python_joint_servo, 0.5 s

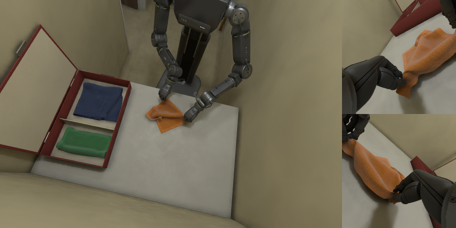R joints 11 2 -43 95 -28 -72 53, 490 -2 59, 17 -2 -98, 98 -12 17, 0, tips 12 31 105, 18 43 106, 2 43 106, -11 38 102, -23 40 92. L joints 23 36 -39 91 37 -43 7, 555 179 60, 13 -6 -99, -88 44 -15, 0, tips 14 -31 105, 18 -44 106, 3 -43 106, -11 -38 102, -23 -40 91. Torso joints 801. Base. Camera 972 133 1097, -36 -5 -93, -39 92 10
right.servo_j([0.197, 0.034, -0.758, 1.663, -0.482, -1.264, 0.930])
right.gripper.move(0.000)
right.move_thumb(0.012, 0.031, 0.105)
right.move_index(0.018, 0.043, 0.106)
right.move_middle(0.002, 0.043, 0.106)
right.move_ring(-0.011, 0.038, 0.102)
right.move_little(-0.023, 0.040, 0.092)
left.servo_j([0.398, 0.632, -0.681, 1.587, 0.642, -0.752, 0.118])
left.gripper.move(0.000)
left.move_thumb(0.014, -0.031, 0.105)
left.move_index(0.018, -0.044, 0.106)
left.move_middle(0.003, -0.043, 0.106)
left.move_ring(-0.011, -0.038, 0.102)
left.move_little(-0.023, -0.040, 0.091)
torso.move(0.801)
base.move(0.000, 0.000, 0.000)

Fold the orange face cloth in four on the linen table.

right.servo_j([0.221, 0.166, -0.763, 1.862, -0.493, -1.185, 0.880])
right.move_thumb(0.018, 0.069, 0.082)
right.move_index(0.015, 0.021, 0.094)
right.move_middle(0.005, 0.030, 0.099)
left.servo_j([0.217, 0.607, -0.495, 1.833, 0.326, -0.725, 0.357])
left.move_thumb(0.018, -0.068, 0.083)
left.move_index(0.015, -0.020, 0.094)
left.move_middle(0.004, -0.032, 0.099)
